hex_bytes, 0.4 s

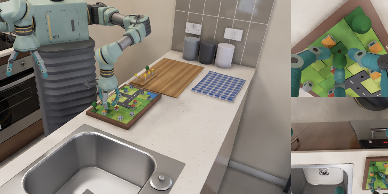R -447 461 998, 0 100 0, 87 0 50, 142, tips 0 -82 147, 71 41 147, -71 41 147. L -141 638 1039, 1 100 1, -81 0 59, 30, tips 0 23 146, 21 -12 147, -20 -11 146. Base. Camera 694, 2 49 87, 100 -5 0

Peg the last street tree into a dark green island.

8008008008008008000008008008008008008008008008007F67FE745800800800C888008008008008008007FA7F3800800800800
